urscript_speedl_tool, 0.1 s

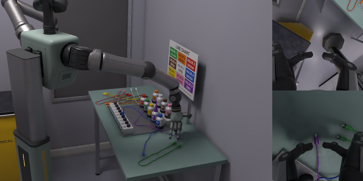R 294 965 1629, 14 97 -21, -39 -14 -91, 23, tips 0 -21 129, 23 100 131, 0 20 131, -23 103 129. L -560 677 2101, 0 100 0, 74 0 -67, 23, tips 0 21 129, 23 -100 131, 0 -19 131, -23 -100 131. Base. Camera 993, 1 39 92, 100 -3 0

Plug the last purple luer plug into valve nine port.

speedl(in_tool([-0.012, -0.011, 0.062, 0.00, 0.00, 0.00]), a=5) # right
rq_move(208) # right
set_thumb([0.000, 0.000, 0.000]) # right
set_index([0.000, 0.000, 0.000]) # right
set_middle([0.000, 0.000, 0.000]) # right
set_ring([0.000, 0.000, 0.000]) # right
speedl(in_tool([0.000, 0.000, 0.000, 0.00, 0.00, 0.00]), a=5) # left
rq_move(209) # left
set_thumb([0.000, 0.000, 0.000]) # left
set_index([0.000, 0.000, 0.000]) # left
set_middle([0.000, 0.000, 0.000]) # left
set_ring([0.000, 0.000, 0.000]) # left
set_base([0.000, 0.000, 0.00])
